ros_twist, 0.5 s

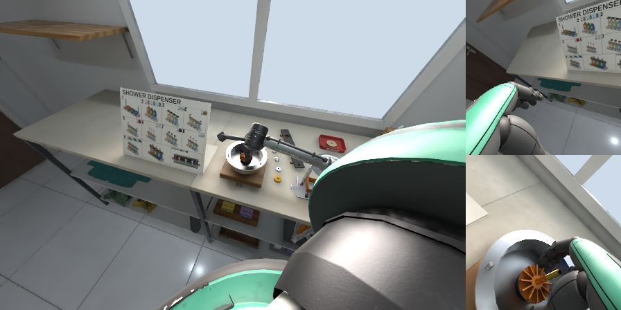R 428 -339 82, 3 -2 -100, 78 -63 3, 62, tips 15 8 124, 23 85 125, 6 85 125, -10 40 66, -22 40 59. L 380 196 391, 0 0 -100, -100 0 0, 96, tips 15 12 123, 21 -106 124, 4 -106 125, -13 -107 122, -28 -104 102. Base. Head -32 45. Camera 82 -43 555, 58 -37 -72, -53 -85 2

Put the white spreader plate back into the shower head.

right_twist: {linear: {x: 0.000, y: 0.000, z: 0.102}, angular: {x: 0.00, y: 0.00, z: 0.00}}
right_gripper: {position: 0.061}
right_thumb: {thumb_x: 0.000, thumb_y: 0.000, thumb_z: 0.000}
right_index: {index_x: 0.000, index_y: 0.000, index_z: 0.000}
right_middle: {middle_x: 0.000, middle_y: 0.000, middle_z: 0.000}
right_ring: {ring_x: 0.000, ring_y: 0.000, ring_z: 0.000}
right_little: {little_x: 0.001, little_y: -0.001, little_z: 0.002}
left_twist: {linear: {x: 0.000, y: 0.000, z: 0.000}, angular: {x: 0.00, y: 0.00, z: 0.00}}
left_gripper: {position: 0.096}
left_thumb: {thumb_x: 0.000, thumb_y: 0.000, thumb_z: 0.000}
left_index: {index_x: 0.000, index_y: 0.000, index_z: 0.000}
left_middle: {middle_x: 0.000, middle_y: 0.000, middle_z: 0.000}
left_ring: {ring_x: 0.000, ring_y: 0.000, ring_z: 0.000}
left_little: {little_x: 0.000, little_y: 0.000, little_z: 0.000}
cmd_vel: {linear: {x: 0.000, y: 0.000}, angular: {z: 0.000}}
head: {pan: 0.00, tilt: 0.00}
